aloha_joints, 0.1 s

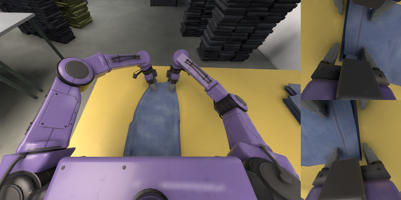R joints 66 25 119 71 -66 -124 -7, 586 -140 797, -8 10 -99, 100 -1 -8, 74. L joints 104 3 49 59 -13 -66 -40, 587 -32 800, -8 -37 -92, -100 1 8, 73. Torso joints 641. Base. Head 0 58. Camera 118 0 1343, 53 0 -85, 0 -100 0
[1.824, 0.053, 0.858, 1.024, -0.225, -1.159, -0.703, 0.78, 1.158, 0.438, 2.084, 1.241, -1.151, -2.161, -0.115, 0.79, 0.641, 0.000, 0.000, 0.000, -0.002, 1.010]

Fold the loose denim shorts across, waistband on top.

[1.818, 0.052, 0.858, 1.022, -0.221, -1.163, -0.702, 0.71, 1.152, 0.444, 2.083, 1.252, -1.152, -2.157, -0.113, 0.71, 0.641, 0.000, 0.000, 0.000, -0.002, 1.010]
